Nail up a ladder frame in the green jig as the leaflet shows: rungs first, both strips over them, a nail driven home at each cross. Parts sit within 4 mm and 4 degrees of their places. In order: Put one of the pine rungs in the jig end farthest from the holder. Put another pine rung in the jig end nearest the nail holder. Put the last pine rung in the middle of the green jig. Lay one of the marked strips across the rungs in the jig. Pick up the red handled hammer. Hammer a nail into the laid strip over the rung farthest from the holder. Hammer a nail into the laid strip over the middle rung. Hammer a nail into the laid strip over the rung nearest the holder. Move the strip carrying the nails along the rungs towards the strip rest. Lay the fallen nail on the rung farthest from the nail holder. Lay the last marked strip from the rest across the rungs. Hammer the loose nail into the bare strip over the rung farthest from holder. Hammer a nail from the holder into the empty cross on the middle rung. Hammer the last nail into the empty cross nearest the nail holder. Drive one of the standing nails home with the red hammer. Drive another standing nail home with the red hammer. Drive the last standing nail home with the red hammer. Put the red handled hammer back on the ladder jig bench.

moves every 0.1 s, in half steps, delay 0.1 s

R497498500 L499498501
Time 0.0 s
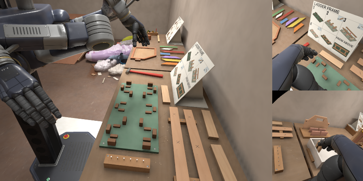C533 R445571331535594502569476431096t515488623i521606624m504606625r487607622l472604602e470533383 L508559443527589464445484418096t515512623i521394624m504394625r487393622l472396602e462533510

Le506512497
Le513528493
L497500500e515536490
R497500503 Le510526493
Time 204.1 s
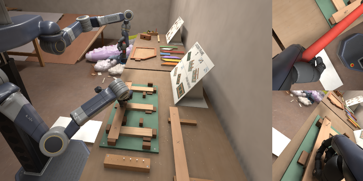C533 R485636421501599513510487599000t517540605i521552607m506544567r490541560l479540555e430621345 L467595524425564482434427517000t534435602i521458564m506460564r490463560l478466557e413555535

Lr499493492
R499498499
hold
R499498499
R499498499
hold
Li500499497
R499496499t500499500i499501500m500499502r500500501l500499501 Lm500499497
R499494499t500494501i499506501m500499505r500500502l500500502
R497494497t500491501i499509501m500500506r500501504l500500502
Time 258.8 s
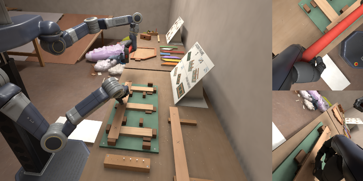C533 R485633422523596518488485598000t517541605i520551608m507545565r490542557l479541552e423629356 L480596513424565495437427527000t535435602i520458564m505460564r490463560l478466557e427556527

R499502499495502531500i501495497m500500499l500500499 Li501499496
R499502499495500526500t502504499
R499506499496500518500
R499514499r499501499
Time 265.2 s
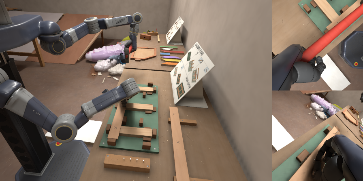C533 R486636423497599514480486597000t517537605i519555608m506544574r490540566l479539560e434620360 L480596513424565495437427527000t535435602i520458564m505460564r490463560l478466557e427556527

Rt500502501i500497500
R497502500t500503501
Rt500503501 Ll500493490
Rt500504500
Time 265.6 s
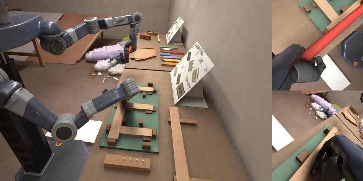C533 R486636423497599514480486597000t517539606i519552608m506544574r490540566l479539560e434620360 L480596513424565495437427527000t535435602i521458564m505460564r490463560l478466558e427556527

Rt500501499i500497498l500500499
Rt501502498i501495497m500500497r500500497l500500497 Li500499497
R499500499
R497500497m500500497r500500497l501500497
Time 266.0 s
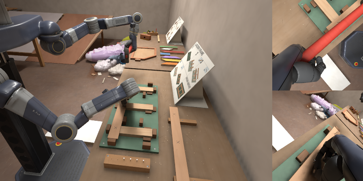C533 R486636423497599514480486597000t517540606i519551608m506544573r490540565l479539558e434620360 L480596513424565495437427527000t535435602i521458564m505460564r490463560l478466558e427556527

Rm500500497r500500497l501501497 Li499499497
R497502497m500500497
Rm500500497r500500497l500501498
Rm500500497l500501498
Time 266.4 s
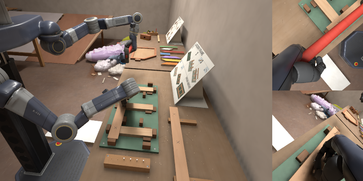C533 R486636423497599514480486597000t518540606i519551608m506544569r490540561l479540555e434620360 L480596513424565495437427527000t535435602i520458564m505460564r490463560l478466558e427556527

Rm500500497r500501498
Rl500501499 Li500499496r499494491
Rr500501499
Rm500501499r500501499
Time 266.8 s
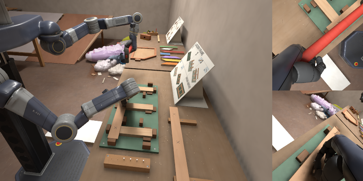C533 R486637423497599514480486597000t518540606i519550607m507544565r490541558l479541553e434620360 L480596513424565495437427527000t535435602i520458564m505460564r490463560l478466558e427556527

Li501499496
hold
hold
R499494499
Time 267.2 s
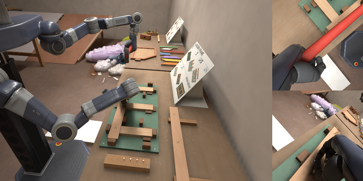C533 R486637423497599514480486597000t518540606i519550607m507545564r490542558l479541552e434620360 L480596513424565495437427527000t535435602i521458564m505460564r490463560l478466557e427556527

R499486499m500499501
R496480499r500500501
R496478499m500499502l500499501 Lm500500497
R499476499
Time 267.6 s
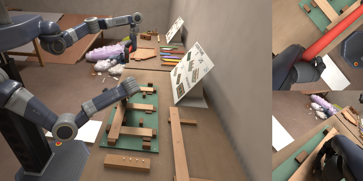C533 R486634423497599513480486597000t518540606i519550607m507544565r490542558l479541552e434619360 L480596513424564495437427527000t535435602i521458564m505460564r490463560l478466557e427556527

R499474499 Li500498497r499493492
R497482497r500500501 Lm500499498
Li499498497
hold
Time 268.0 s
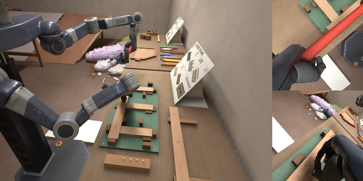C533 R486630423497599514480486597000t518540606i519550607m507544566r490542559l478540553e436617360 L480596513424565495437427527000t535435602i521458564m505460564r490463560l478466557e427556527

Rl501500501
R497498500 Li500499496
R497490500e501490501 L497488497e503500500
R499474499e501474501 L497472497e503484500
R497460497e503460500 L497458497r500493492e504468498
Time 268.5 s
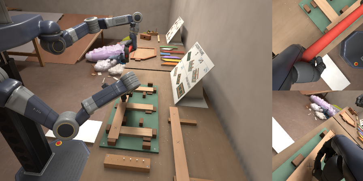C533 R486628423497599514480486597000t518540606i519550607m507544566r490542560l479540554e436617360 L480595513424565495437427527000t535435602i520458564m505460564r490463560l478466557e427556527

R497450497e504454501 L497446497m500498498e504460498
R497448497e504454501 L497446497i501499496e504458498
R497454500e504456501 L497452497e504460498
R497462500e501460501 L499458499e504466498
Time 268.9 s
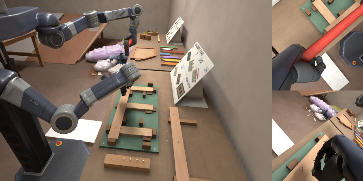C533 R486618423497599514480486597000t518540606i519550607m507544566r490542560l479540554e436607360 L480584513424565496437427527000t535435602i521458564m505460564r490463560l478466558e428547527

R499462499e501460501 L499458499m500499498e504466498
R497460497e501460501 L497458497e503464500
R497464497e500460500 L497462497e503466500
R497476497e497468500 L497474497e501474501
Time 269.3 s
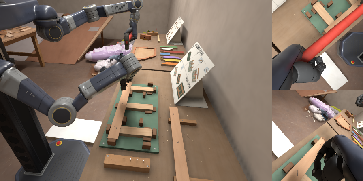C533 R486609423497599514480486597000t518540606i519550607m507544566r490542560l479540554e436599360 L480576513424565495437427527000t535435602i521458564m505460564r490463560l478466558e428538527

Li500499497
hold
hold
Li499499496r499494491
